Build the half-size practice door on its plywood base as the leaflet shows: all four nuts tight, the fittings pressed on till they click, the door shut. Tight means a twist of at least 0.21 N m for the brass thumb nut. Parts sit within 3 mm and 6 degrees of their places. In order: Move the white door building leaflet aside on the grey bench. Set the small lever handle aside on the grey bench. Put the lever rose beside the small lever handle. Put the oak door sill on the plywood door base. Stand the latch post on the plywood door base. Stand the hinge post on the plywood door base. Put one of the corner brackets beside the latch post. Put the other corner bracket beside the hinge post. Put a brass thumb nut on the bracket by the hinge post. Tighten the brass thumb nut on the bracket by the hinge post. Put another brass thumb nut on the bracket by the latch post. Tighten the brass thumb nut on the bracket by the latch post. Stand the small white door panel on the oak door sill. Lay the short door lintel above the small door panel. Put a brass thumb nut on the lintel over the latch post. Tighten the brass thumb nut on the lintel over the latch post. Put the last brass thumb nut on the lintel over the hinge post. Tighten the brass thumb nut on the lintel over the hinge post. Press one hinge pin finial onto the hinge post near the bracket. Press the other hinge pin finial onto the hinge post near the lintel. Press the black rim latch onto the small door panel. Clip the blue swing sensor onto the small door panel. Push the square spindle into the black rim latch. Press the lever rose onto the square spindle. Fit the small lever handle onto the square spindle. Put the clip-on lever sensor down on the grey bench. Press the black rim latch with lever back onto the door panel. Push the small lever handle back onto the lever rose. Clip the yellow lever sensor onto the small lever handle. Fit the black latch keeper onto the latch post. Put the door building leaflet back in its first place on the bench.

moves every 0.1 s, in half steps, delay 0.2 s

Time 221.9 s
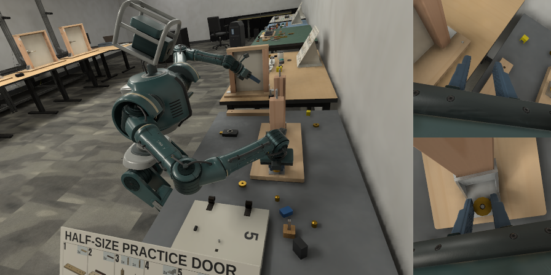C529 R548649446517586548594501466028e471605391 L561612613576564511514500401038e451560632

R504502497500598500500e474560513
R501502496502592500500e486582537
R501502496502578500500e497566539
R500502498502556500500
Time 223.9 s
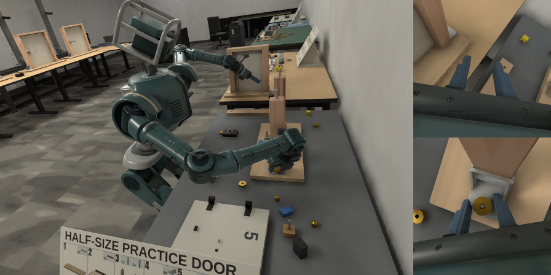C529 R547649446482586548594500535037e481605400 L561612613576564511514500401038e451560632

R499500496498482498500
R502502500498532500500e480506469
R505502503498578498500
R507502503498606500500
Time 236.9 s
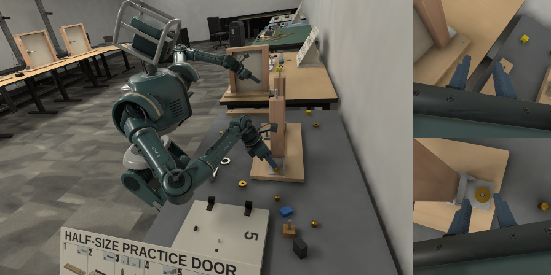C529 R543639443551586509515501401038e463612388 L561612613576564511514500401038e451560632

hold
R500500500
hold
B498497500
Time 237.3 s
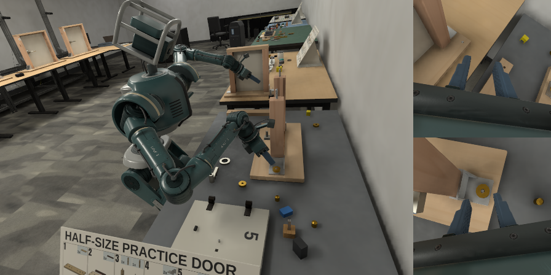C529 R542636443551586509515501401038e463611387 L561612613576564511514500401038e451560632

B491491500
B483483501
B476476501
B474473501
B475474500
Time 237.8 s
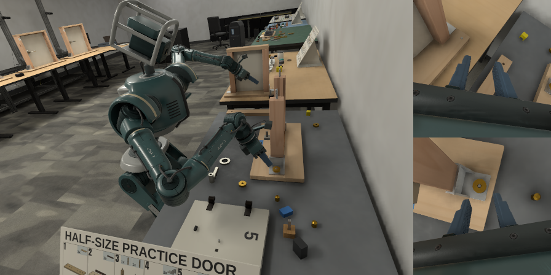C529 R537636441550586509515501401038e459611385 L557612611576565511514500401038e446560630

B480480500
B488488500
hold
hold
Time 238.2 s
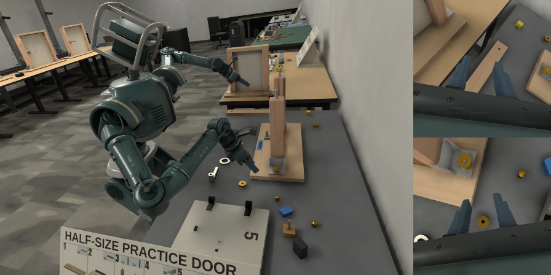C529 R524636434551586509515501401038e446611378 L543612604576564511514500401038e433560623

hold
hold
hold
hold
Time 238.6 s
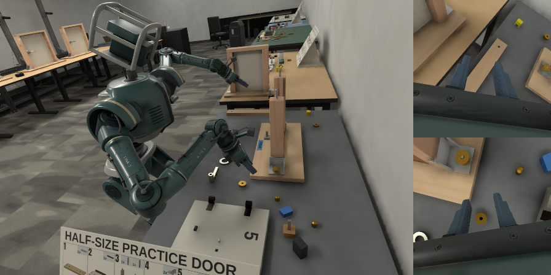C529 R523636433550586509515501401038e445611377 L542612603576564511514500401038e432560622

hold
R500494500e500494500 L500494500e500494500
R500482500e500482500 L500482500e500482500
R500468500e500468500 L500468500e500468500
R500458500e500460500 L500458500e500460500
R500448500e502454500 L500448500e498454498
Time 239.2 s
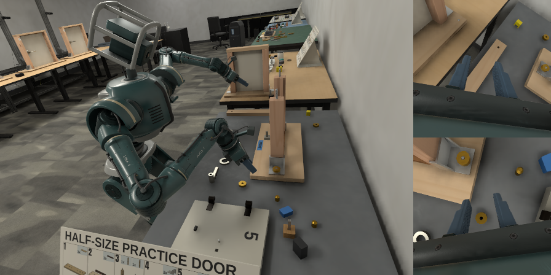C529 R523634433550586509515501401038e445609377 L542610603576564511514500401038e432558622

R500448500e502454500 L500448500e498456498
R500454500e502458500 L500456500e498458500
R500462500e500462500 L500462500e500462500
R500464500e500462500 L500462500e500462500
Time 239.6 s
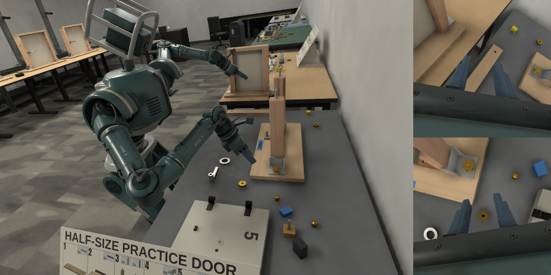C529 R523624433551586509515501401038e445599377 L542600603576564511514500401038e432549622

R500464500e498462500 L500464500e500462500
R500460500e500460500 L500460500e500460500
R500460500e500460500 L500460500e500460500
R500462500e500460500 L500462500e500460500
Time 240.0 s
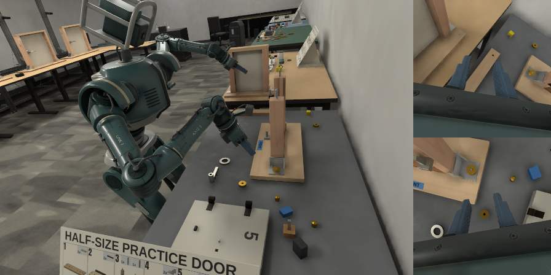C529 R523615433550586509515501401038e445591377 L542592603576564511514500401038e432540622

R500462500e500460500 L500462500e500460500
R500460500e500460500 L500460500e500460500
R500462500e498460500 L500460500e500460500
R500470500e496462501 L500468500e502462502
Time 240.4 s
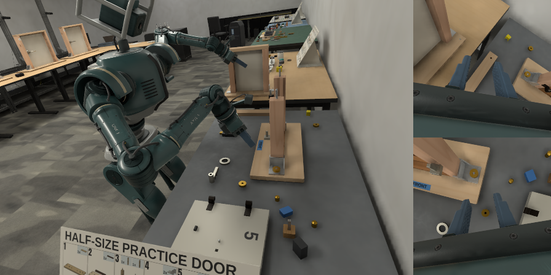C529 R523607433550586509515501401038e445582377 L542583603576565511514500401038e432531622

R500482500e496474501 L500484500e502474502
L500496500
hold
hold
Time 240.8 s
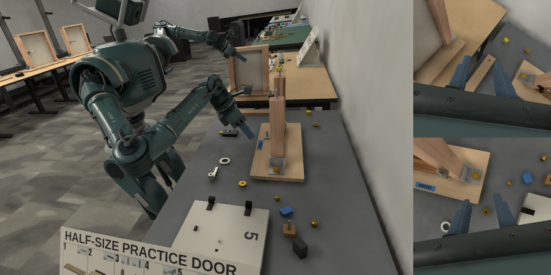C529 R523600433551586509515501401038e445575377 L542576603576564511514500401038e432524622

hold
hold
R499516492491490506500
R497536482482476513500
